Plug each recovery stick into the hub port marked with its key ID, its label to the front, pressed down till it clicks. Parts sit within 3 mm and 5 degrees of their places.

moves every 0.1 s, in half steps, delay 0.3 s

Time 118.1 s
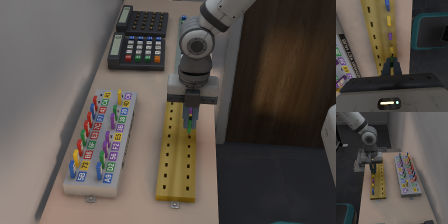C537 R515647433500600500600500493007e578522430

R402492551
R402498551
R402500551
R402500549
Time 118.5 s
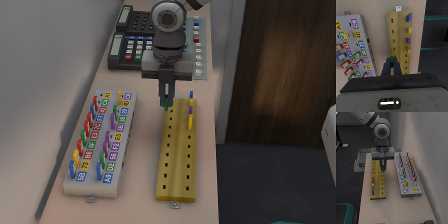C537 R499638441500600500600500493007e575524433

R402502549
R404502548
R413506544
R424512538
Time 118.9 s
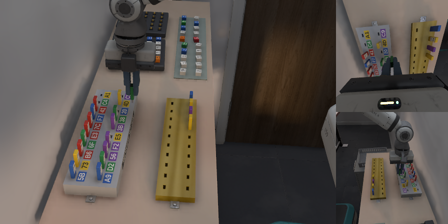C537 R478638452501600500600499493007e561536438

R444522528
R465532517
R483530508
R495522503
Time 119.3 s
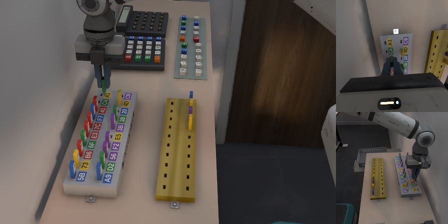C537 R461640460500600500600499493007e548551443

R500510500
hold
hold
R502506500
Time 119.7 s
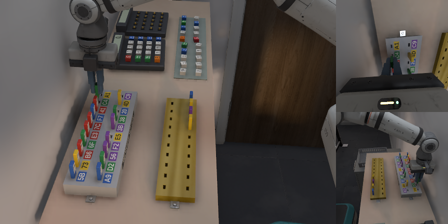C537 R457645462500600500600500493007e544559445

R502516500
R500524500
R500524500
R500526500
R500528500
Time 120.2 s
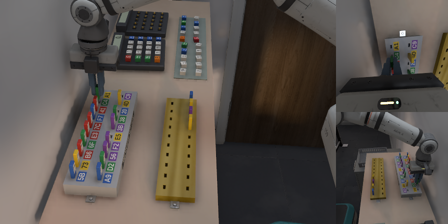C537 R458647462500600500600500493007e543559445

R500526500
R500524500
R500512500
R500500500
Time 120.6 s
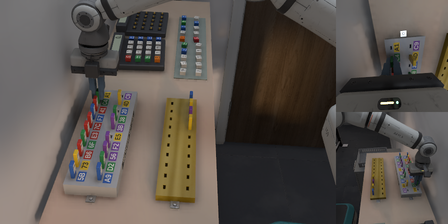C537 R457650462499600500600500493007e543561445

R500498500
hold
hold
hold
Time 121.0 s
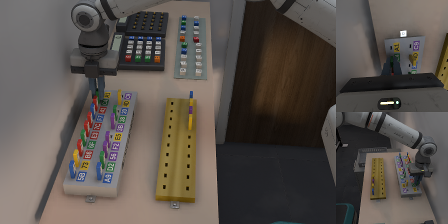C537 R457650462500600500600500493007e543560445

hold
R500496500
hold
hold
R500496500500500500510
R500496500500500500505
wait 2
R502488500500500500511
